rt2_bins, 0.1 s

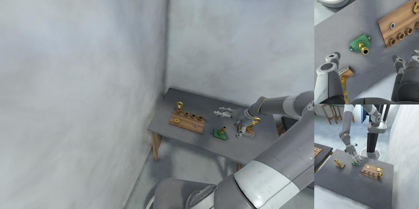R 584 -264 160, 21 20 -96, 69 66 29, 152, tips 0 -90 177, 30 125 157, 0 87 179, -30 125 157. Base. Camera 19 167 906, 68 9 -73, 13 -99 0

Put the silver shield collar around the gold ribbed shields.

0 130 135 130 126 129 131 31 128 129 128 128 128 128 128 127 128 128 128 128 128 128 128
